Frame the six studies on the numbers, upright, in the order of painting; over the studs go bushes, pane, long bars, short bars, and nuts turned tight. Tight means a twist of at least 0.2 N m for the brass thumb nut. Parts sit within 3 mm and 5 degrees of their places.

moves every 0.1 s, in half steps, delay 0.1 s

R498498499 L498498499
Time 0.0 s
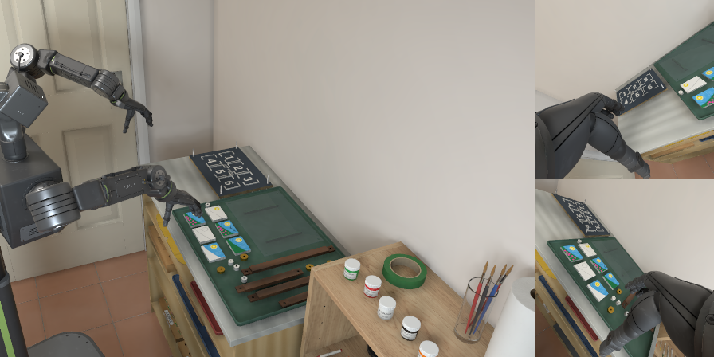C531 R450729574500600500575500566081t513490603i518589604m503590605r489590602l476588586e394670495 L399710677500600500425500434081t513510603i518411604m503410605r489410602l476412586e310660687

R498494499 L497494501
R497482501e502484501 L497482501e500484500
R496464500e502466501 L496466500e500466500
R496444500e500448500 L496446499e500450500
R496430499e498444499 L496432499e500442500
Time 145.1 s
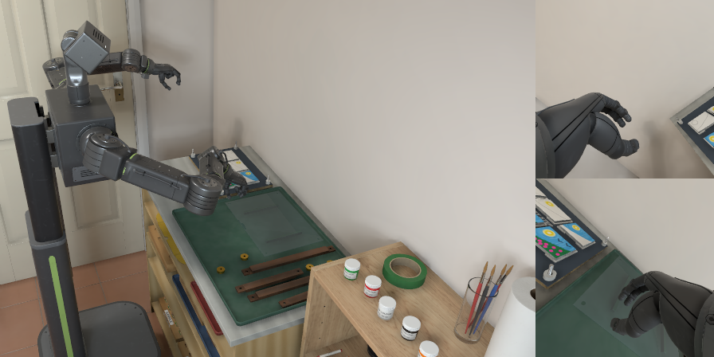C531 R485764661500600500589500545029t512519604i520560605m505560606r492534555l482532550e466709574 L415708770536591521422542453028t513481604i520441605m505440606r492466556l482467550e307694752

hold
hold
hold
hold
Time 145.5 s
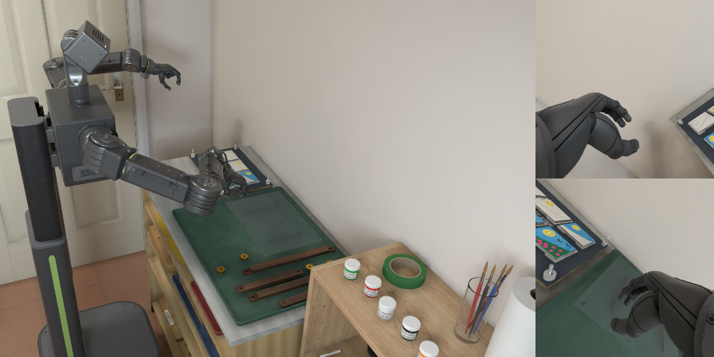C531 R486765660500600500589500545029t512519604i520560605m505560606r492534555l482532550e466709574 L416707769536591522422542453028t513481604i520441605m505440606r492466556l482467550e307694752

hold
hold
hold
hold
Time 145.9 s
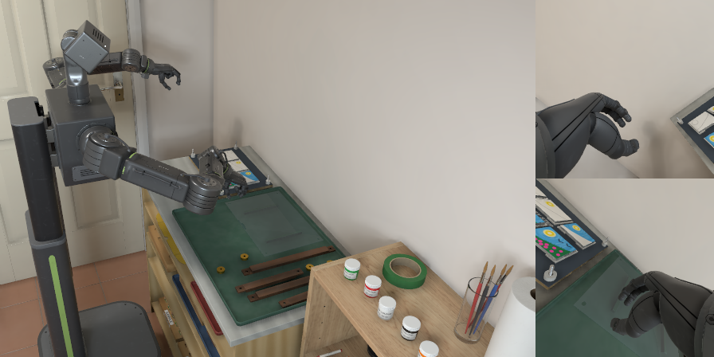C531 R486764661500600500589500545029t512519604i520560605m505560606r492534555l482532550e466709574 L415707769536591522422542453028t513481604i520441605m505440606r492466556l482467550e307694752

Li500499500
Lt500506502i499492502m500506497
Lt500516502i497482502m499519483
Lt500524500i496475499m499521469
Lt500523497i495479496m500515464
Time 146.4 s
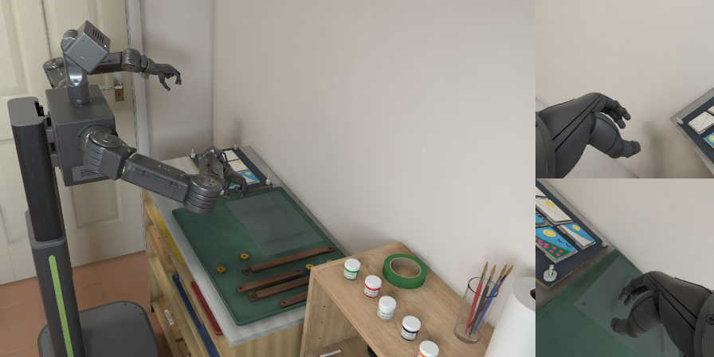C531 R486764661500600500589500545029t512519604i520560605m505560606r492534555l482532550e466709574 L415707769536591522422542453035t513488606i519432607m505448601r492466556l482467550e307694752

Lt500515497i495488497m501506475
Lm501502490
Lm501500495
hold
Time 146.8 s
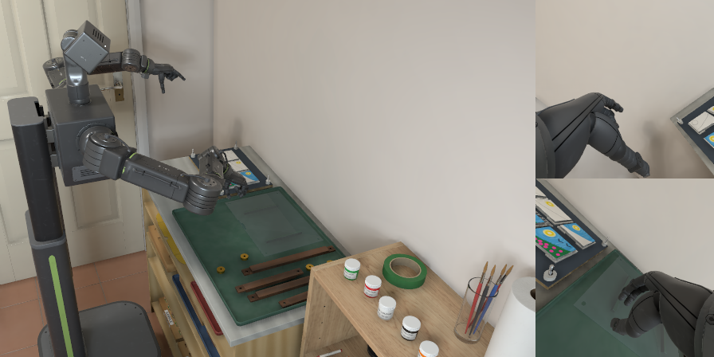C531 R486764661500600500589500545029t512519604i520560605m505560606r492534555l482532550e466709574 L415707769536591522422542453061t513511603i513411604m505463564r492466556l482467550e307694752

hold
Ri500501501
Rt500494502i499508502m500495497
Rt500484502i497518502m499484483
Rt500476500i496524499m500478468
Rt501477497i495520496m501484463
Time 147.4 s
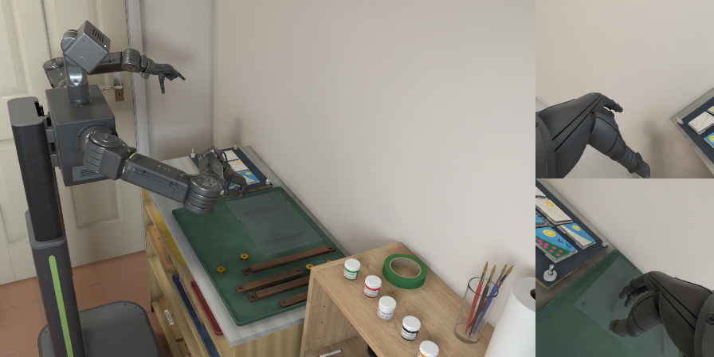C531 R486764661500600500589500545040t512508606i518573608m504548595r492534555l482532550e466709574 L415707769536591522422542453061t513511603i513411604m506463562r492466556l482467550e307694752

Ri495511496
Rt500493498i497505498m500498491
Rm500500496
hold
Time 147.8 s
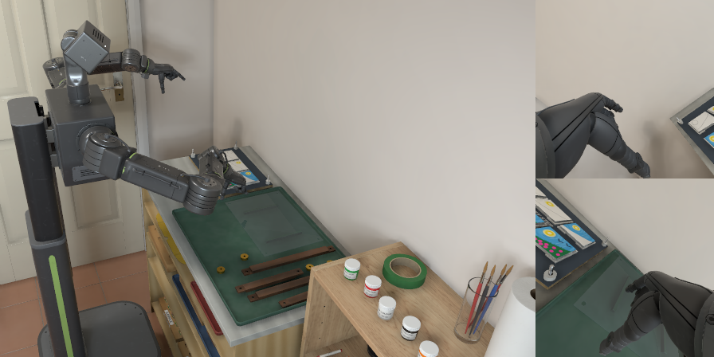C531 R486764661500600500589500545059t513490603i513586605m505536565r492534555l482532550e466709574 L415707769536591522422542453061t513511603i513411604m506463562r492466556l482467550e307694752

hold
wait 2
R505498491502500501500 L505502491
R513498482504500501500 L513508483497500501500
R537500459507500503500 L538522461493502502500
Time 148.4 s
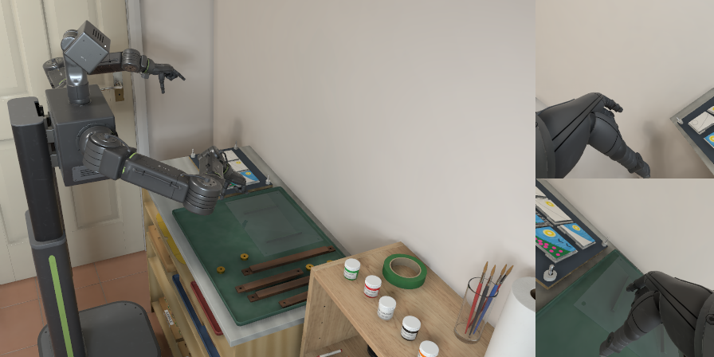C531 R486764660500600500589500545060t512489603i513587604m505537562r492534555l482532550e465709573 L416707769536591522422542453061t513511603i513411604m506463562r492466556l482467550e308693752

R563500432512500507500 L562538440488504504500
R587500407518500509500 L586552415483506504500
R605498388524500511500 L601560399479506505500
R615498379525500512500e463474411 L607566389479506505500
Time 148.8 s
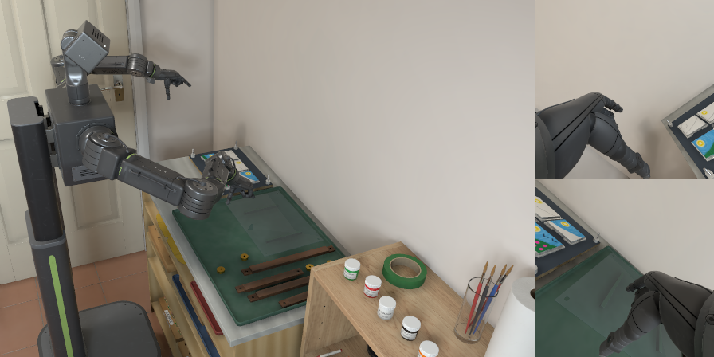C531 R493765653497600505589500545060t512489603i513587604m505537562r492534555l482532550e463708565 L423712762535592516421538452061t513511603i513411604m506463562r492466556l482467550e315690756

R618498376525500512500e468472428 L608570387476506506500
R618496376525502512500e475476448 L608570387476506506500
R618498376526502510500e481486465 L607572389476506506500e662484509
R618498376526502510500 L609570390477506504500e662494498
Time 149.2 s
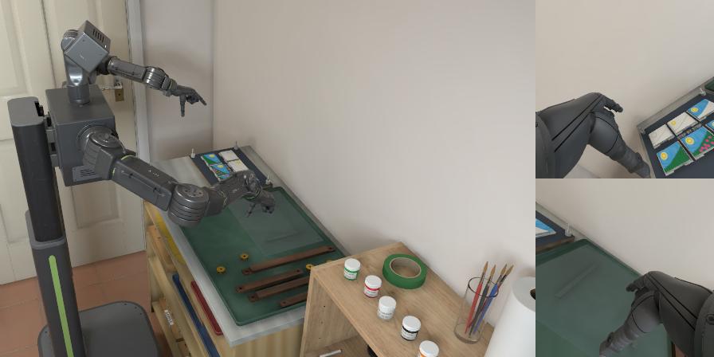C531 R514765632488597520589501546060t512489603i513587604m505537562r492534555l482532550e457703551 L443725742532595502418528450061t513511603i513411604m506463562r492466556l482467550e344685763

R618500378526502510500 L609570390479508505500e660504484
R607518389524502509500 L609570388479508505500e659516471
R590538404521500508500 L609572390476508506500e652526460
R563550432516500504500 L611570390476506506500e645534451
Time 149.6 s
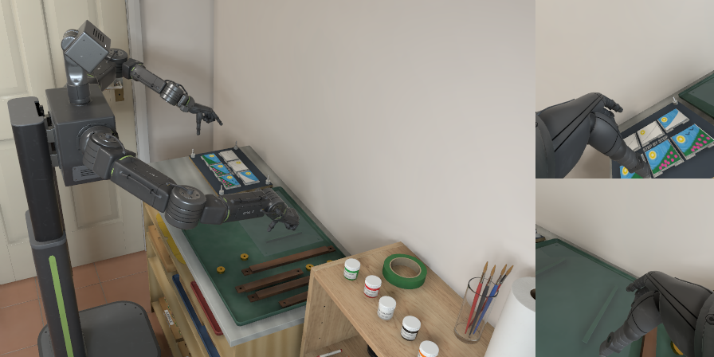C531 R532766614482593533589501545060t512489603i513587604m505537562r492534555l482532550e458707553 L461736724528595490415520451061t513511603i513411604m506463562r492466556l482467550e369686759

R535548458e510536540 L610570392476506506500e637540439
R513534482e507530531 L610570392477506504500e630546428
L608570392477506504500e623548419
R498504499500500500500 L607578393477506504500
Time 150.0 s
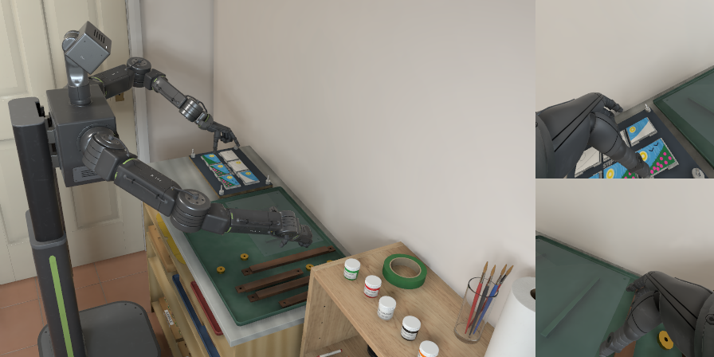C531 R539773607481591538589500545060t512489603i513587604m505537562r492534555l482532550e459712558 L478748707524594476413510452061t513511603i513411604m506463562r492466556l482467550e390693749

L604592396479506505500
L589606412481504504500
L569612432486504503500e566578407
L543592461491502501500e538560433
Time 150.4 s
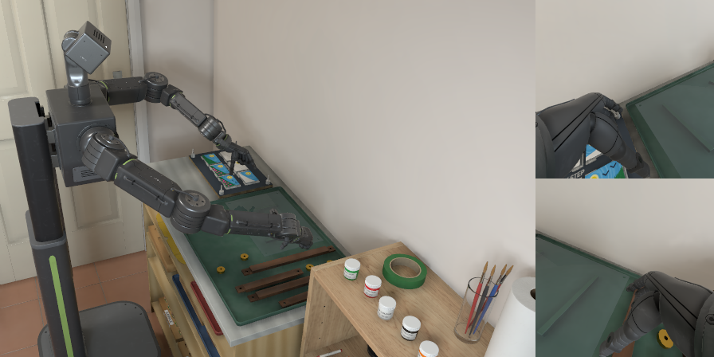C531 R539774607481591538589500545060t512489603i513587604m505537562r492534555l482532550e459713558 L495763690519592465411501454061t513511603i513411604m506463562r492466556l482467550e405704734

L520564482e520538458
L506532496
L499514502
hold
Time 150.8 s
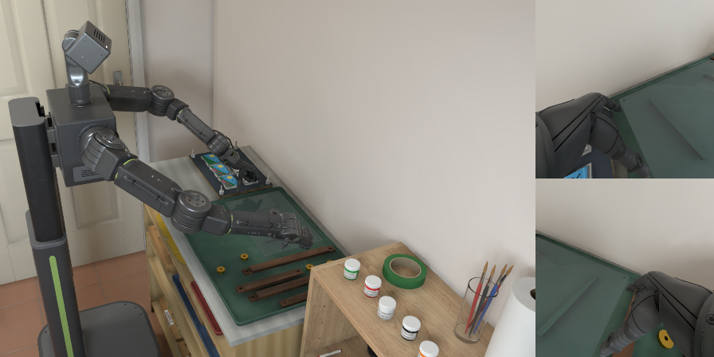C531 R539774607481591538589500545060t512489603i513587604m505537562r492534555l482532550e459712558 L499773686519591462411500455061t513511603i513411604m506463562r492466556l482467550e408708729

hold
hold
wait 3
R494496504 L497496503
hold
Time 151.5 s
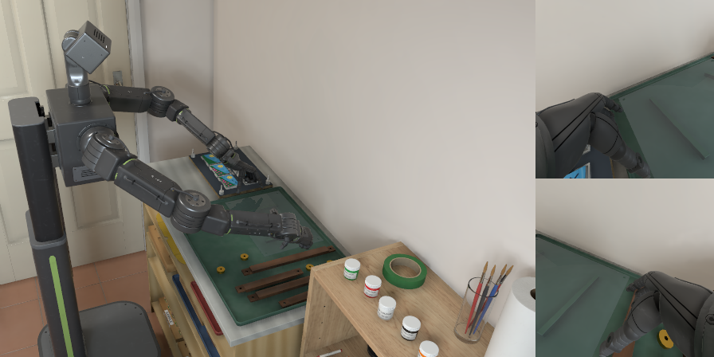C531 R539774607481591538589500545060t512489603i513587604m505537562r492534555l482532550e459712558 L499773687519591463411500454061t513511603i513411604m506463562r492466556l482467550e408709729

hold
hold
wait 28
R496506500 L496508500
R495516502 L496518500
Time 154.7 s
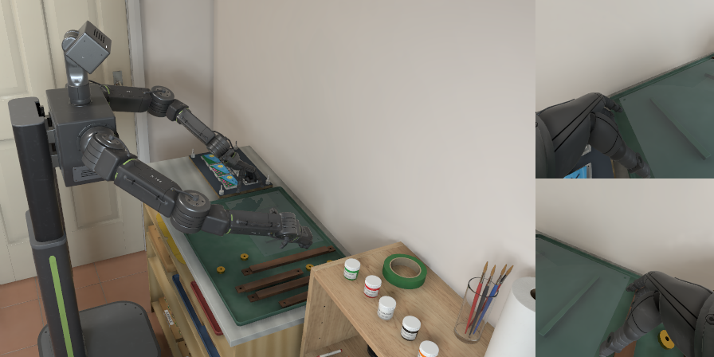C531 R539774607481591538589500545060t512489603i513587604m505537562r492534555l482532550e459712558 L499773687519591463411500454061t513511603i513411604m506463562r492466556l482467550e408709730

R495530502 L496532500
R495540502 L496542500
R495542502 L496542500
R496536500 L496536500
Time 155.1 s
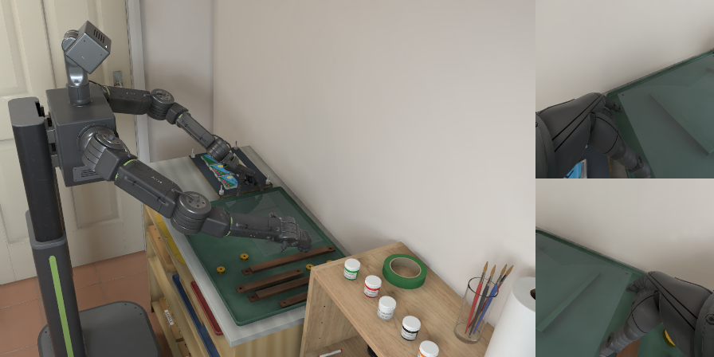C531 R539779607481590538589500545060t512489603i513587604m505537562r492534555l482532550e459716561 L498779687519591463411500455061t513511603i513411604m506463562r492466556l482467550e407712728

R496522500 L497524501
hold
hold
hold
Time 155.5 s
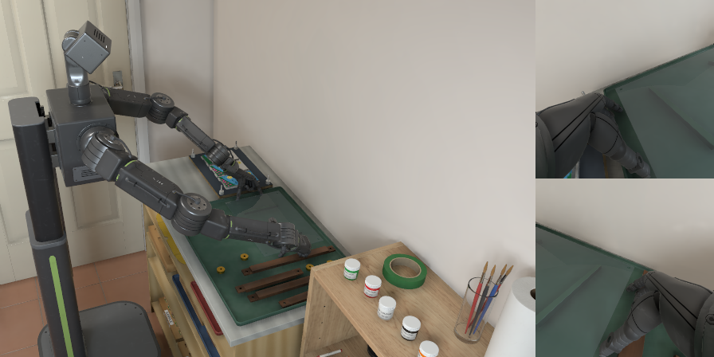C531 R538782607481591538589500545060t512489603i513587604m505537562r492534555l482532550e459717562 L499782687519591463411500454061t513511603i513411604m506463562r492466556l482467550e407714727

L496498500
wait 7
R493498506 L500498496
R492498510 L501498492
R491498514 L505498487
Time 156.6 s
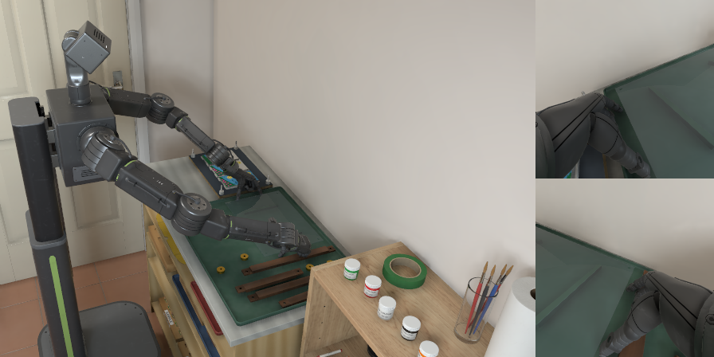C531 R538782608481591538589500545060t512489603i513587604m505537562r492534555l482532550e459717562 L499782687519591463411500454061t513511603i513411604m506463562r492466556l482467550e407714727

R491496514 L505498487
R491496512t501500500 L502498488
Ri501502499
R493492508t504500500 L498494495t504500500
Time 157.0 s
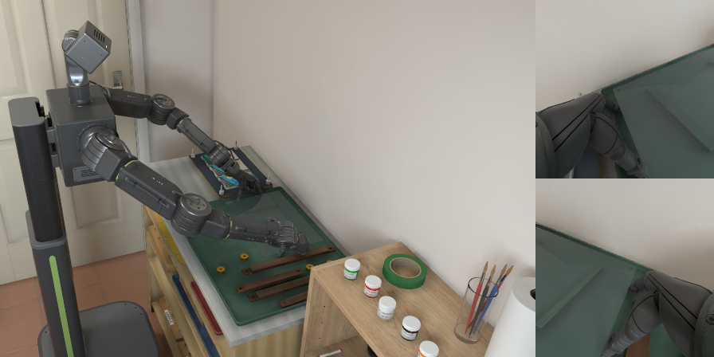C531 R538782609481591538589500545060t509489603i511587604m505537562r492534555l482532550e459717561 L500782685519591463411500454061t509511603i511411603m506463562r492466556l482467550e408715725

R493486506i503503499 L498486495t505500501
R493470506t506500500 L498470495t506500501i503500501
R493452506t506500501i504504499 L498452495t507499501i504500501e505468508
R493436508t507500501 L497436497t508499501
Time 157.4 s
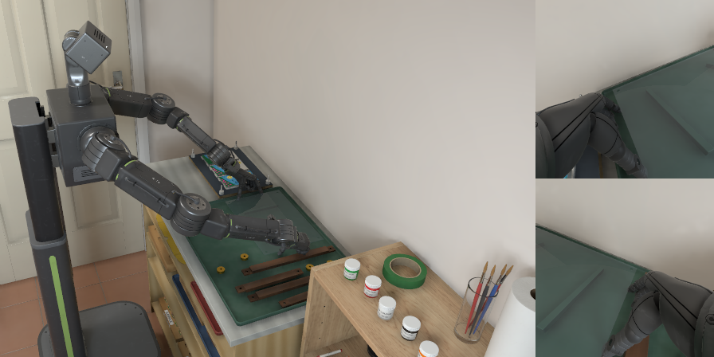C531 R538779609481591538589500545060t510489603i511588604m505537562r492534555l482532550e458715559 L500779685519591463411500454061t509511603i511411603m506463562r492466556l482467550e408713726

R491428514i505504499 L495426502t508499501i505500501
R481430531t508501500 L486430520t509499501
R470442555i505503499e502462484 L473440543i505501501
R454458587t508500500i505503499 L459458574t510500501
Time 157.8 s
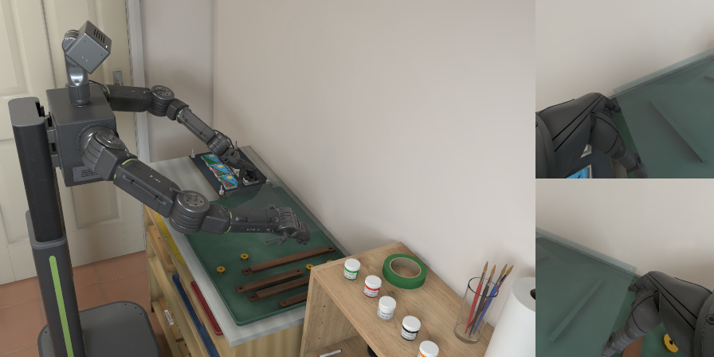C531 R536769612481591538590500545060t511490603i512589604m505537562r492534555l482532550e458710555 L498769688519591463411500454061t510511603i512411604m506463562r492466556l482467550e407706732

R441474614t509500500 L445474599e442472574
R430486632t510500500i505503499 L436486617e429474578
R425494638t511501500 L431492624t509499501i504500501e422476575
R425496640 L430494625e418478569
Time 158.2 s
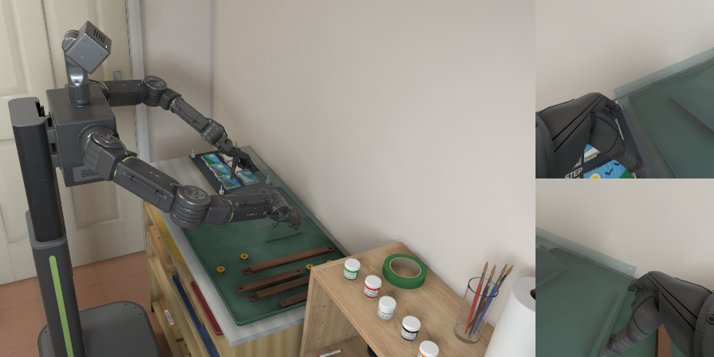C531 R528766629481591537590500545060t512490603i513589604m505537562r492534555l482532550e460706556 L489766706519591463411500454062t512511603i512411604m506463562r492466556l482467550e396702744

R424496642t511501500 L430496625e416480562
R423496644502498501500t509502500 L430498625t510498501i505500500e419476555
R425496645t507503500 L430498625i505499500e422476547
R425496645500498500500t505504501 L430496625e427472540
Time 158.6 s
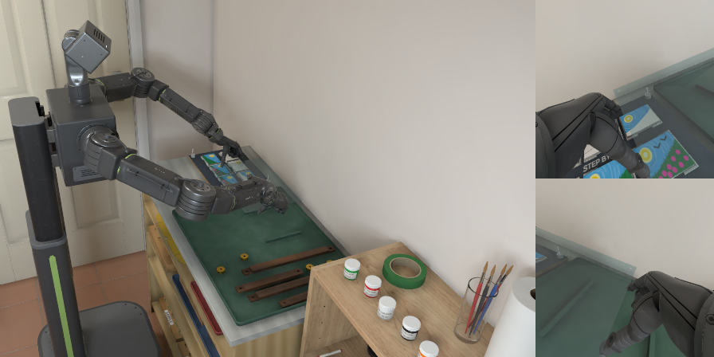C531 R517766650481591537589500545060t513490602i513589604m505537562r492534555l482532550e463705563 L478766726519591463411500454061t512512603i512412604m506463562r492466556l482467550e382699754

R426496643t503503501 L430496625t509497501e431472534
R424498642 L430496625i505498500e434472528
R424498642t505502500 L432496626
R424498642503498499500t504502500 L432496626500498500500
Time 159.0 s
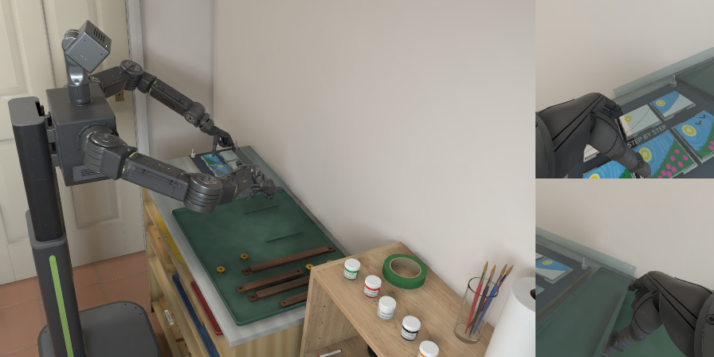C531 R507766671481591537589501545059t510492603i512590603m505537562r492534555l482532550e466707576 L467766747519591463411500454061t514510603i513410604m506463562r492466556l482467550e370694759

R425498640t506501500 L434496627
R429506629t505501500i505501499 L438504616
R437514615t502501500i505501500 L444514601
R451522582t504501501i505500500 L461522569t508499501
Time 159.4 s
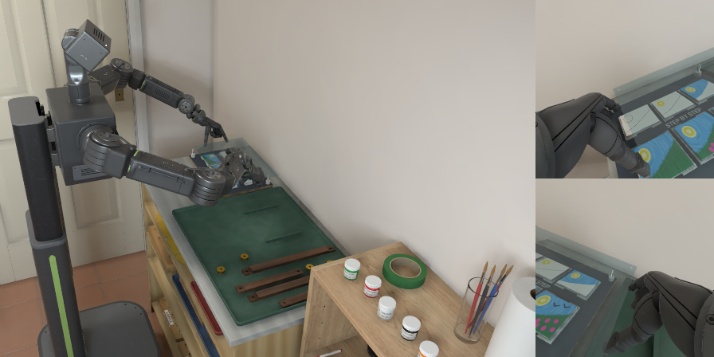C531 R497767690481591537589500545059t510492602i512590603m505537562r492534555l482532550e467712591 L457767766519591463412499453061t513510603i513410604m506463562r492466556l482467550e360697761

R467526554t506501501 L476526540
R481520527t505501501 L491520514t507499501
R489510513t507501500 Li504501501
Ri506501499 Li503501501
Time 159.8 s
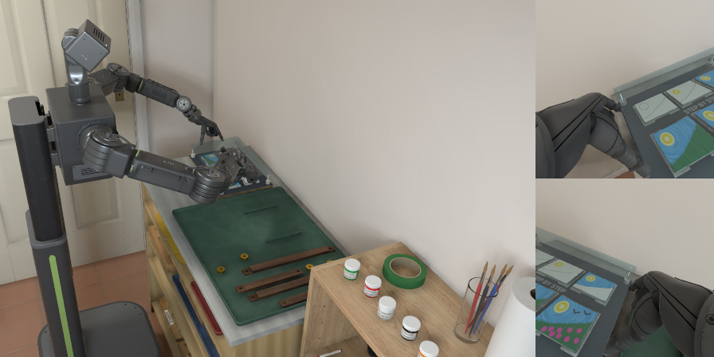C531 R493771697481591537589500545058t510492603i512589604m505537562r492534555l482532550e465715596 L454771773519591463412500453061t513510603i513410604m506463562r492466556l482467550e358700761

R492500505500496500500i506502499
R492498505t504501500i506502499 Li503501501
Rt502502500
Rt505501501
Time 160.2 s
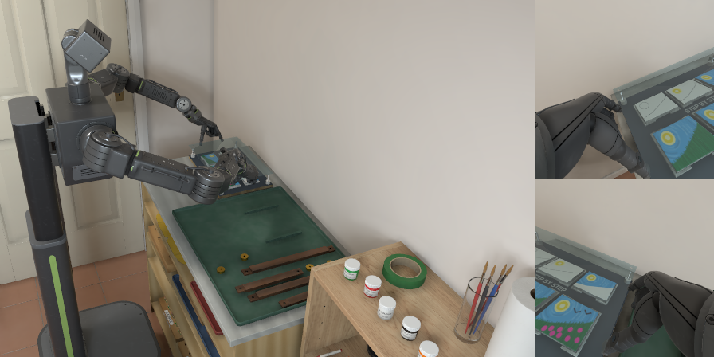C531 R493771697481591537589500546058t510493602i513590603m505537562r492534555l482532550e465715597 L454771773519591463412500453061t513511603i513411604m506463562r492466556l482467550e358700761

Rt505501500i506502499
Ri506502499
Rt504501500i506502499
Rt502501500i506502499
Rt506501501i506502499
Rt506501501i506502499
Rt504501500i506502499
Rt506501500
R492500503503498499500t505500500 L504500491
R491504501 L504502491501502498500i504501501
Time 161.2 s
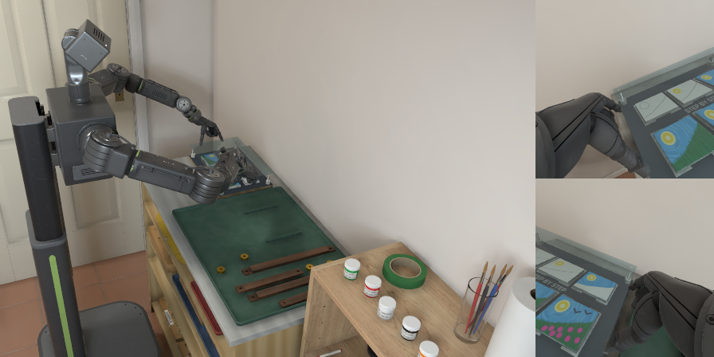C531 R493771697481591537589500546058t511493603i513591603m505537562r492534555l482532550e465715597 L454771773519591463412500453061t513510603i513411604m506463562r492466556l482467550e358700761

R491508501503500499500 L504506489
R490510498t504501500 L506508490501504498500
R491514501t505501500 L506512490
R491518501 L504518489501502498500
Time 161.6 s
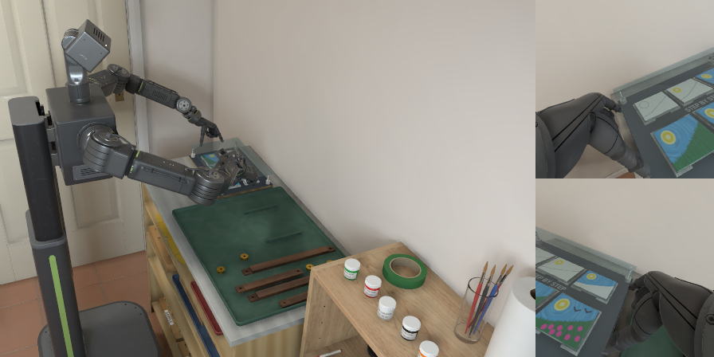C531 R493773696481591538589500545059t511493603i513591603m505537562r492534555l482532550e465717596 L454772773520591463411500454061t513511603i513411604m506463562r492466556l482467550e359702761

R492516503t501501500 L502518488
R492510503t504500500
R492504503t505500500i505501499
hold
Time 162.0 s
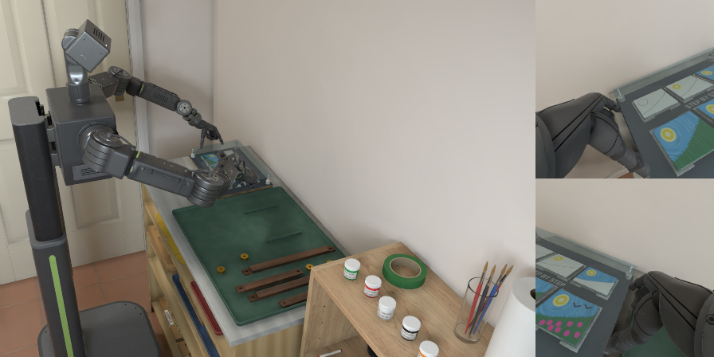C531 R493775696481591538590500544058t510493602i513591603m505537562r492534555l482532550e464718596 L454775773520591463411501454061t513511603i513411604m506463562r492466556l482467550e359703760

Rt504500500
Rt505500500
Rt505500501
Rt501501500
Rt504501500
R494498504t506501500 L504498491
R494502504t506500500 L504502491
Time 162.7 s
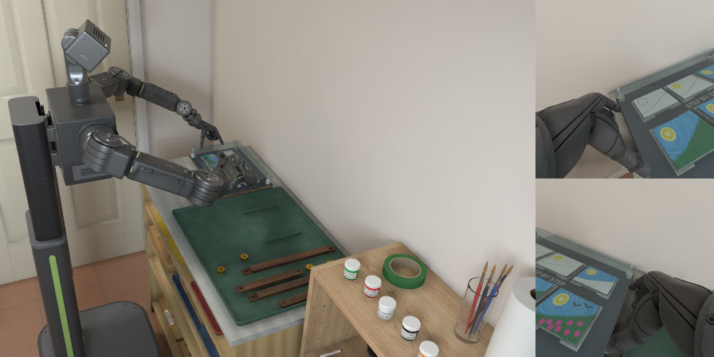C531 R493776696481591538590500544058t511493602i513591603m505537562r492534555l482532550e464718596 L454775772520591463411501454061t513511603i513411604m506463562r492466556l482467550e359703760

R494510504t504500501 L504508491
R492520503t505500500i505501499e499506513 L502518490
R492524503t502501500 L502524490e515514495
R492520503t506500500 L502522490
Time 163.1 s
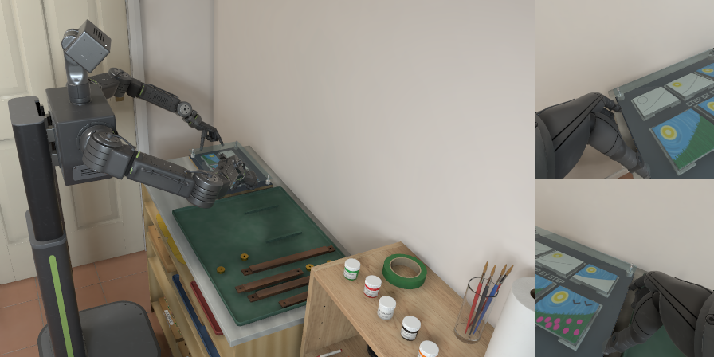C531 R493778696481591538590500545058t511493603i513591603m505537562r492534555l482532550e464719597 L454777773520591463411501454061t513511603i513411604m506463562r492466556l482467550e360704760

R495512502t505500500 L503514493
R497506497i506501500 L501506498
R499502491t501501500 L497500503
R503500486t503501500 L493498508
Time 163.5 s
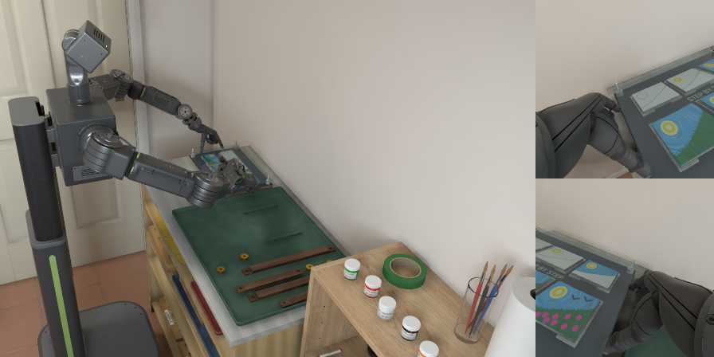C531 R493780696481591538589500545058t512493602i514591603m505537562r492534555l482532550e464720597 L454780773520591463411501454061t514511603i514411604m506463562r492466556l482467550e361706760

R505498482i504501499 L491496512i502500500
R506496483t500498501 L491496512t504499500
R506486485501500498500t500496501i501502499 L492486510t501499500i498499500
R502468490t498497500i497502499 L494468504t497500500i497498499
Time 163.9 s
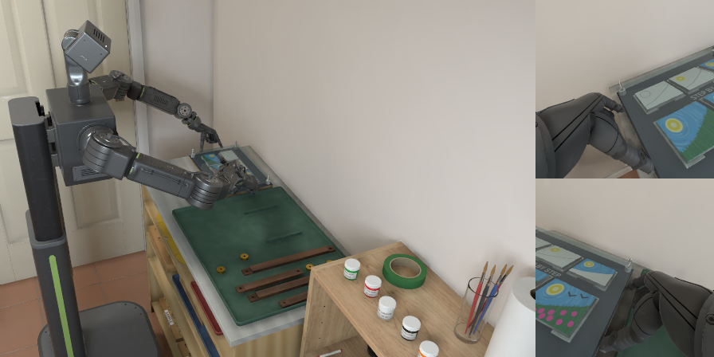C531 R494780693481591538589499545059t513491603i518588604m505537562r492534555l482532550e464719595 L453780775520591463411501454058t519509604i516413605m506463562r492466556l482467550e360707760

R500446494t501498500i496501499 L497446501t494501500
R499422497t500499500i496501500 L499424497
R499416497 L498416499
R499430497e514460492 L499428497t498500500
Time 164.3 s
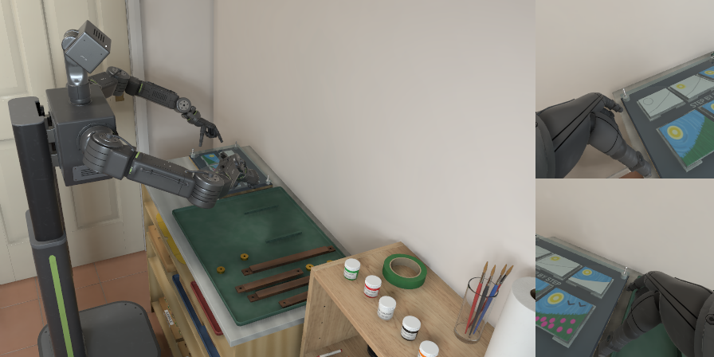C531 R494770693482591538589499545061t513489603i513588604m505537562r492534555l482532550e466715593 L453770776520591463411501454060t514510603i513411604m506463562r492466556l482467550e357702761

R497452497 L497450497
hold
hold
hold
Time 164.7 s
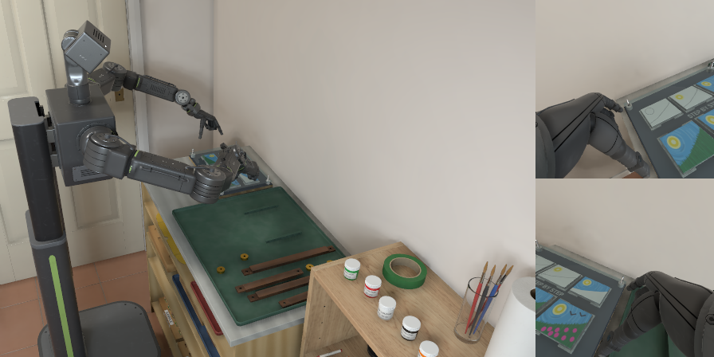C531 R494764693482591538589499545061t513489603i513589604m505537562r492534555l482532550e467712592 L453764776520591463411501454060t513510603i513411604m506463562r492466556l482467550e356699762

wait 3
R500500496 L500498494
R500500494
L501496492
hold
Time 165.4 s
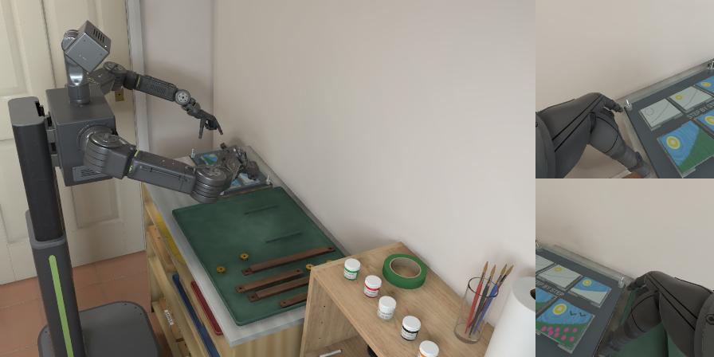C531 R494764693482591538589499545061t513489603i513589604m505537562r492534555l482532550e467711591 L453764775520591463411501454060t513510603i513411604m506463562r492466556l482467550e356699762

L500496496
L499498497
hold
hold
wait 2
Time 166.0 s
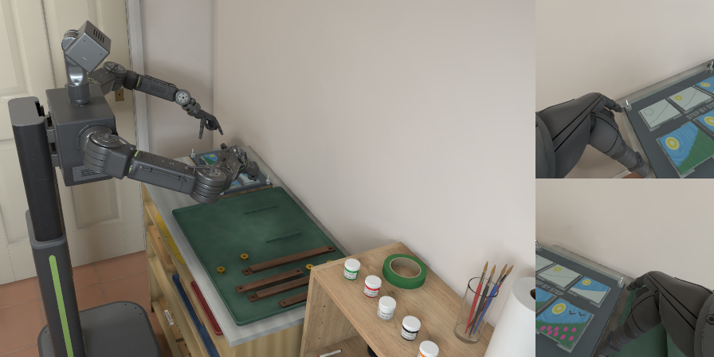C531 R494764693482591538589499545061t513489603i513589604m505537562r492534555l482532550e467711591 L453764775520591463411501454060t513510603i513411604m506463562r492466556l482467550e356699762

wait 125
Rm500500501
Ri502500500m499501511
Ri505500501m499512530
Ri506500501m499538540
Rm501546530
Rm501539513
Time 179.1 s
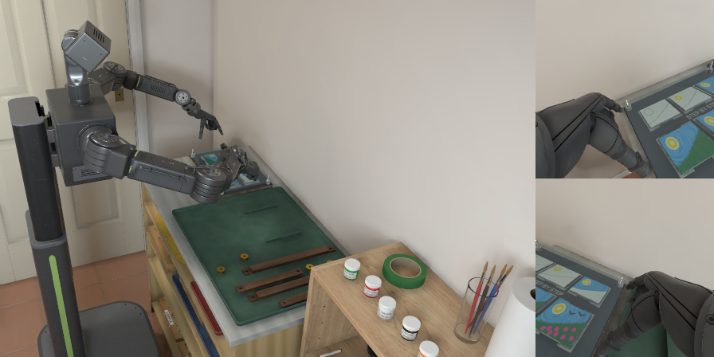C531 R494764693482591538589499545072t513489603i518590604m504558600r492534555l482532550e467711591 L453764775520591463411501454060t513510603i513411604m506463562r492466556l482467550e356699762

Ri501500500m501522501
hold
Ri500499500m500501499
R501500492500502500500t499506501i500494501m500492500 L495492496
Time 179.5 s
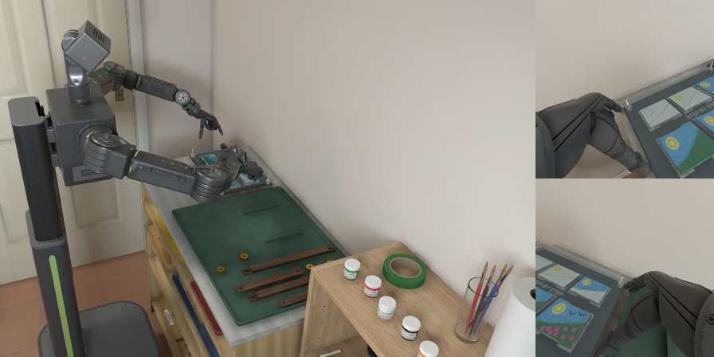C531 R494764693482591538589499545081t513489603i520588605m505589605r492534555l482532550e467711591 L453764775520591463411501454060t513510603i513411604m506463562r492466556l482467550e356699762

R504498484498504499500t499511501i500489500m500487500 L491484496504500500500
R512498457496514499500t500513501i500492499m500487500 L474460494511498498500e470464506
R524498426493526497500t500512500i500495498m500488500 L453428488520494493500e433448508
R537498388491540496500t500512500i500493499m500488500 L430396482529492492500
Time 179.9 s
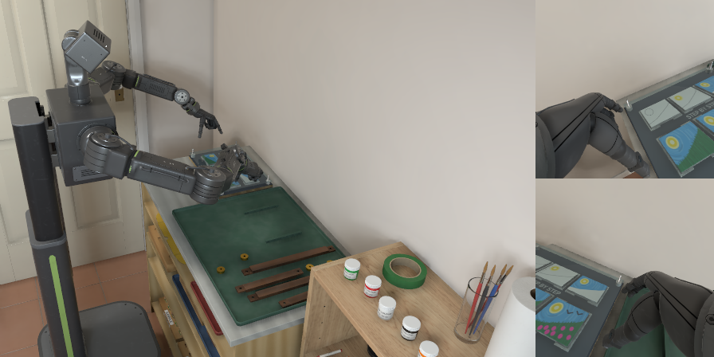C531 R496764690484591538591499542062t513501605i519576606m505575605r492534555l482532550e467711588 L451761775520592466411503454060t512510603i513411604m506463562r492466556l482467550e351694762

R545498361486550497500t500512500i501489500m500488500 L413372475535490488500
R551496346486556497500t500512500i500487500m500495500e489488417 L405360474539488487500
R555498341484558498500t500504500i500493500m500495500e487482418 L402354477541488488500
R555498339484558498500t500503500i500495500m500497500e486480426 L403352480541488488500
